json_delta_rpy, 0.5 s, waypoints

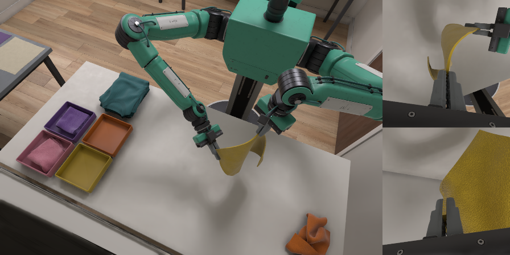R 584 6 190, 44 75 -50, -86 51 -1, 3. L 543 105 407, 10 -7 -99, -55 -84 0, 3. Base. Camera 977 18 1049, -47 -17 -86, -40 91 4

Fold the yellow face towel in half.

{"right": {"position": {"x": -32.6, "y": -36.8, "z": 28.0}, "rotation": {"roll": -12.7, "pitch": 7.5, "yaw": 7.4}}, "left": {"position": {"x": -22.1, "y": 17.1, "z": -6.5}, "rotation": {"roll": -4.1, "pitch": -6.4, "yaw": -15.1}, "grip": 0.03}, "base": {"forward": -0.1, "left": 0.1, "turn_left": 0.0}}
